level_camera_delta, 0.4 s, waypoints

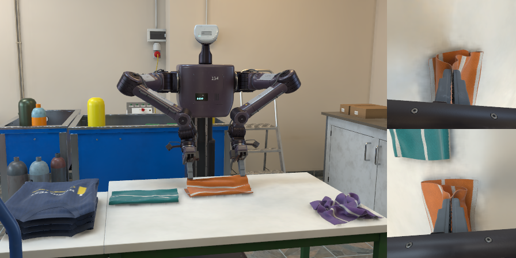R -11 489 1738, 8 85 -52, -13 52 84, 2. L 222 491 1786, 8 85 -52, 13 -53 -84, 2. Base. Camera 1349, 0 16 99, 100 0 0

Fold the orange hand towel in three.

R494526519490500499498 L494525521490500499498 B500500500
